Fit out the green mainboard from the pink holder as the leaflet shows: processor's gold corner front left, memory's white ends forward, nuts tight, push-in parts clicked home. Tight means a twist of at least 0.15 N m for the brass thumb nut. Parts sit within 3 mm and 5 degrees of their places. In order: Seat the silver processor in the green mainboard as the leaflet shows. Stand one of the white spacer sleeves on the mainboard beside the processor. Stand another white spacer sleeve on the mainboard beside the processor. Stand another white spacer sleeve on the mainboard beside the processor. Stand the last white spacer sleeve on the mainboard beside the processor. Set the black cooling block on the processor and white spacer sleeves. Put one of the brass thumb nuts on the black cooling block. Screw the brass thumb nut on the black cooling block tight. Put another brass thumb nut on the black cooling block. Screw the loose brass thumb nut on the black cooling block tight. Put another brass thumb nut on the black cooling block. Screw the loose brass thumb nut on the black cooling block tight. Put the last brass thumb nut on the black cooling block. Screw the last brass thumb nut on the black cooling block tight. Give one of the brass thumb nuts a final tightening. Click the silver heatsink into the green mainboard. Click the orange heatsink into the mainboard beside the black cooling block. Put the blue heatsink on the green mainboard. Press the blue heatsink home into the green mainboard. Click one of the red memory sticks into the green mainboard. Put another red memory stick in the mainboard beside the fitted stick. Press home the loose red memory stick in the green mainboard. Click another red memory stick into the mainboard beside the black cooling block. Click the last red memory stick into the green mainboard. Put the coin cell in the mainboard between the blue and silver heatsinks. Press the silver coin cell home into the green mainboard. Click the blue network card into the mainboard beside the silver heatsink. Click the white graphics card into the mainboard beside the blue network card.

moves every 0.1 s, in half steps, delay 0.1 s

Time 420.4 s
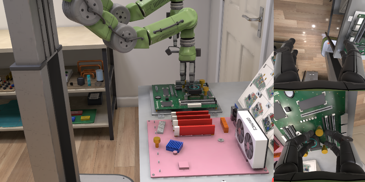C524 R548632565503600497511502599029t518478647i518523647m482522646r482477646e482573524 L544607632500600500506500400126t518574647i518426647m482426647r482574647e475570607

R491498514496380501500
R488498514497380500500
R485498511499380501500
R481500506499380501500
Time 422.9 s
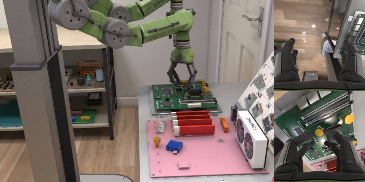C524 R542633561500600500592499460028t518479647i518522647m482522646r482478646e476568520 L544607632500600500506500400126t518574647i518426647m482426647r482574647e475570607

Rt500504500i500495500m500496500r500504500
Rt500501500i500498499m500499500r500501500
Rt500509496i500486494m500488495r500512495
R497498500500504500500t500517492i500475488m500478490r500522490
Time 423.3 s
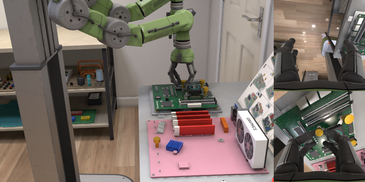C524 R542633561500600500592499460020t518482647i518518647m482517646r482482646e476568520 L544607632500600500506500400126t518574647i518426647m482426647r482574647e475570607

R496498501503524500500t500518491i500474487m500478489r500522489
R491498502503548500500t500517493i500474488m500487494r500513494
R490498507501580499500t501515494i500476490m500491496r500509496
R488498511501606499500i500478491m500492497r500508497
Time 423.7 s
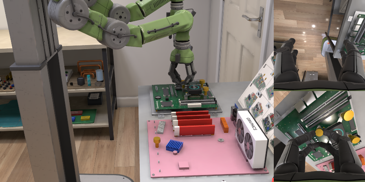C524 R541633561500600500580500440016t518484646i518516646m482505641r482494641e476569520 L544607632500600500506500400126t518574647i518426647m482426647r482574647e475570607

R489498515504618499500t501514495i500480492m500493498r500507498
R492498515504620499500t500513495i500481492m500494498r500506498
R496498517504620499500t500512496i500483494m500496499r500504499
R501498516503620497500t500510496i500486495m500498499r500502499
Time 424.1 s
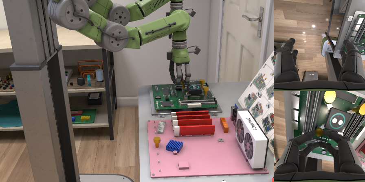C524 R539633564501600502519501402016t518484646i518516646m482506642r482494642e474571520 L544607632500600500506500400126t518574647i518426647m482426647r482574647e475570607

R505498514501620499500t500509497i500488496m500501500r500499500
R508498514503622500500t500507497i500491497m500502501r500498501
R511498512504622499500i500492497m500503501r500497501
R514498506503620497500t501506498i500493498m500503502r500497502
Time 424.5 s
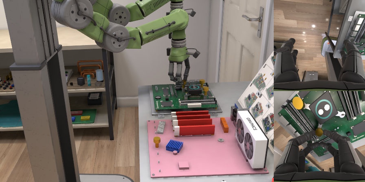C524 R540633569503600501430503429017t518483647i518516646m482507643r482492643e476572523 L544607633500600500506500400126t518574647i518426647m482426647r482574647e475570607

R517498504503620497500m500503501r500497501
R517500501504620499500t501508497i500491497m500501500r500499500
R516500496504620499500t500507497i500491497
R516498491503620500500i500492497
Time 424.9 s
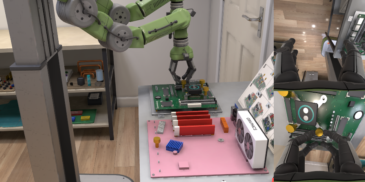C524 R544633570505600500400505506018t518483647i518517647m482510644r482489644e479572525 L544607633500600500506500400126t518574647i518426647m482426647r482574647e475570607

R515500486503622500500i500491497m500499500r500501500
R512500484503620500500t501509497i500489496m500497499r500503499
R508498482501620499500t501510496i500487495m500496498r500504498
R505498479501620499500
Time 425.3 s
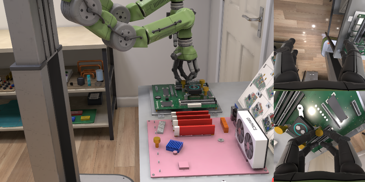C524 R547633568504600499432504573018t518483646i518517647m482509644r482490644e481572525 L544607632500600500506500400126t518574647i518426647m482426647r482574647e475570607

R500500479503620500500t500509497i500487496r500501500
R497500479503622500500t500508497i500488496m500499500
R492500480503620500500
R490500480503620500500m500500501
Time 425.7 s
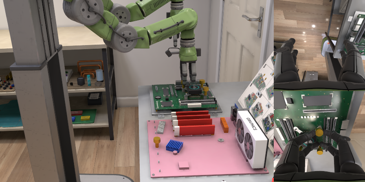C524 R549633565503600497511502599017t518484646i518517647m482507642r482492643e482573524 L544607632500600500506500400126t518574647i518426647m482426647r482574647e475570607

R485500481503620500500t501507497i500489496m500501500r500499500
R484500485503620500500t501507498i500490497m500502501
R481500488503620500500t500506498i500491497r500498501
R479500492503612500500i500490497
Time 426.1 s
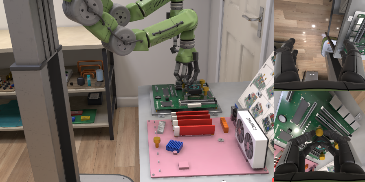C524 R546633561501600498588500548018t518484646i518517647m482508643r482491643e480576521 L544607632500600500506500400126t518574647i518426647m482426647r482574647e475570607

R486500497501574499500t500506498i500490497
Ri500491497m500501500r500499500
R496500498500504500500t501505498m500502500r500498500
R499498499500500500500i500492497
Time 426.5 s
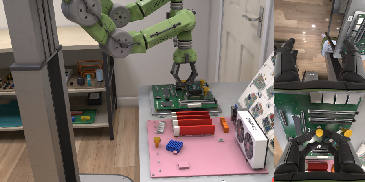C524 R544633561501600499600500506018t518484646i518517647m482509644r482490644e478577521 L544607632500600500506500400126t518574647i518426647m482426647r482574647e475570607

Rt500503499i500494498
Rt500501499i500498499m500499500r500501500
Rt499500500i500501500m500499500r500501500
Rt500499500i500501500m500501500r500499500
Rt500498500i500502500m500502500r500498500
Rt500498500i500502500m500503500r500497500
